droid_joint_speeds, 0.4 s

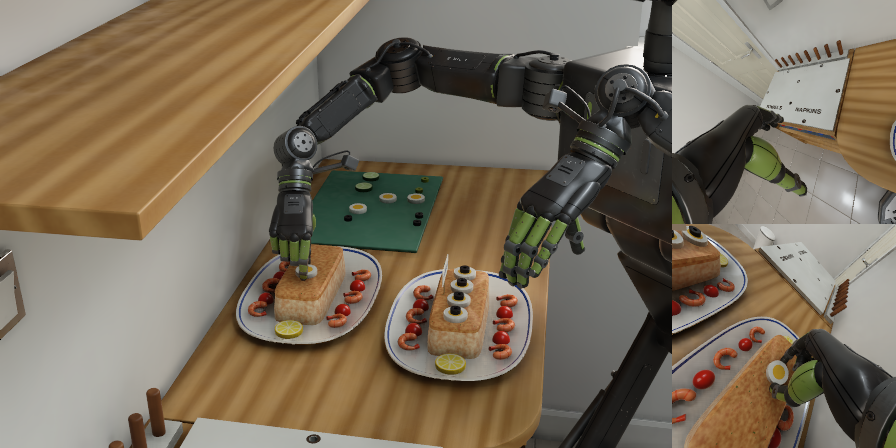R joints 93 72 -112 87 124 -47 -57, 477 -374 79, -1 0 -100, 58 81 -1, 22, tips 16 20 124, 15 70 126, 7 44 71, -10 40 64, -21 39 58. L joints 97 51 -67 125 74 -99 68, 431 178 317, 0 0 -100, -100 0 0, 96, tips 15 12 123, 21 -106 124, 4 -106 125, -13 -107 122, -28 -104 102. Torso joints 432. Base. Camera 1171 916 858, -46 -78 -43, -85 52 -4

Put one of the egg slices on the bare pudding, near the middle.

[0.00, 0.00, 0.00, 0.00, 0.00, 0.00, 0.00, 0.75, 0.000, -0.015, 0.002, 0.001, 0.012, 0.000, 0.000, 0.000, 0.000, 0.000, 0.000, 0.000, 0.000, 0.000, 0.000, 0.00, 0.00, 0.00, 0.00, 0.00, 0.00, 0.00, 0.00, 0.000, 0.000, 0.000, 0.000, 0.000, 0.000, 0.000, 0.000, 0.000, 0.000, 0.000, 0.000, 0.000, 0.000, 0.000, 0.000, 0.000, 0.000, 0.000]
